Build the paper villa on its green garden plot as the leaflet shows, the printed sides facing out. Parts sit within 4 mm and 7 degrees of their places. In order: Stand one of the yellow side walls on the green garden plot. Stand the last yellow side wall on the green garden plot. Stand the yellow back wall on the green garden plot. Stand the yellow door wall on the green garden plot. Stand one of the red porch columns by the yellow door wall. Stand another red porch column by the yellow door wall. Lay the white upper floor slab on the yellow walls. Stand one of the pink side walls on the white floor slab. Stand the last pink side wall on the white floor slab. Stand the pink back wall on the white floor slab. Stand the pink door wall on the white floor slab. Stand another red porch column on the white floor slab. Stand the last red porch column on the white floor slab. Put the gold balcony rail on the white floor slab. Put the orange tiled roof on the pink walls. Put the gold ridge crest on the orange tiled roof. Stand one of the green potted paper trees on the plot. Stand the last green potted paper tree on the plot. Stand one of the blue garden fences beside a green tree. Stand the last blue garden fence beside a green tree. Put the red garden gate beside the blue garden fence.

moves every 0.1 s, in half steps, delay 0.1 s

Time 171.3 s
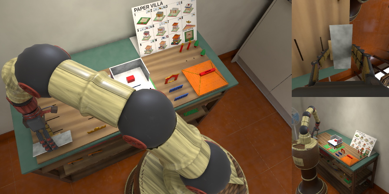C562 R407730311516592465539462416082e459584308

hold
hold
R502500499
R504502501
R504506501
R504506501
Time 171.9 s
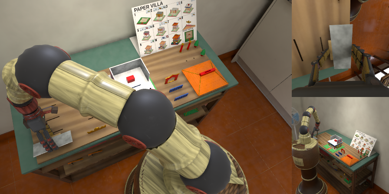C562 R407731311515592465539462416082e459585308

R504506499
R504504499
hold
R502498501
hold
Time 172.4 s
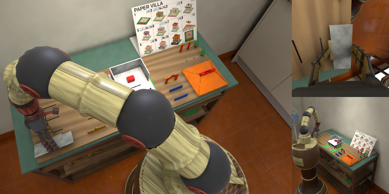C562 R407732311516592465539462416082e458586309

hold
hold
R502496499500500500538
hold
hold
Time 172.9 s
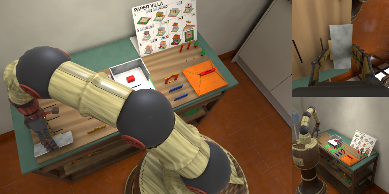C562 R407732311516592465539462416082e458586309

hold
hold
hold
hold
hold
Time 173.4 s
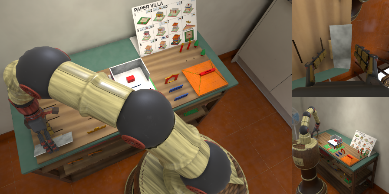C562 R407732311516592465539462416107e458586309

hold
hold
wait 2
R503488503500500500460
R500476508500500500460
R498462513501500502460
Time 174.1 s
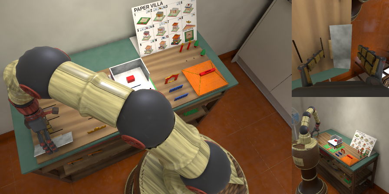C562 R407732311516592465539462416121e458586309

R496454514503500503500
R502448508515500508460
R510448499531500514460
R518460484543500519460
R522476475548500521460
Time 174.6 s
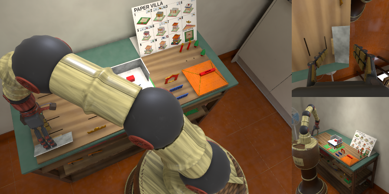C562 R407722314510596475541473413090e463574305

R523492472545500520460
R520496475543500519460
R518498478541500517463
R518498476539500518500
R520498475537500518500
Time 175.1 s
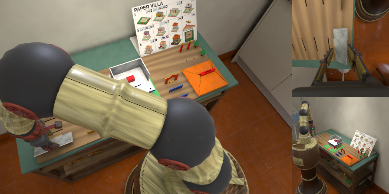C562 R411719308494599513542514410045e471561287

R519498473539500518500
R523498472544500521500
R523500470549500523500
R524500470551500525500
R523500470551500525500
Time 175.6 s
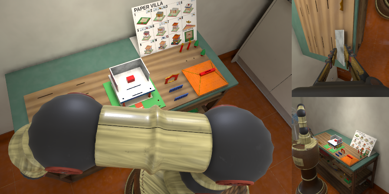C562 R416720302480589542538546420026e485569269

R523504470551500525500
R518514478546500522500e477578436
R514528490537500518500
R507530502525500514500e462568470
R503524512
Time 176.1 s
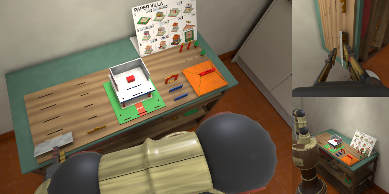C562 R421722296466559573525580446026e485587254

R501510510
R502502506
hold
hold
hold
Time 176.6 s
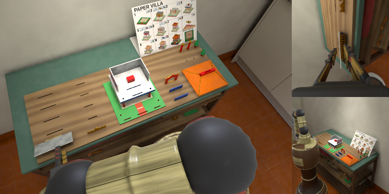C562 R421727297463552577522585453026e482593253

hold
hold
R502498506
R498500509
R496502516
